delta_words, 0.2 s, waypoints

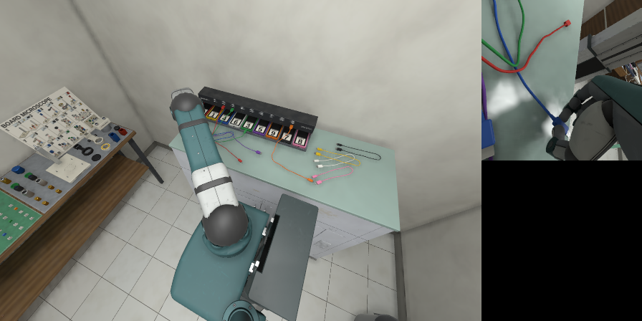R -239 766 632, -26 96 -5, 66 14 -74, 1, tips 18 34 106, 18 57 108, 6 43 65. Base. Head -66 55. Camera 784, 0 82 57, 100 0 0

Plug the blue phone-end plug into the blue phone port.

R right 11 up 6 away 5 tipaway 8 ccw 29 tipleft 18 close 1t501512493i502490494m500502497 B499500500
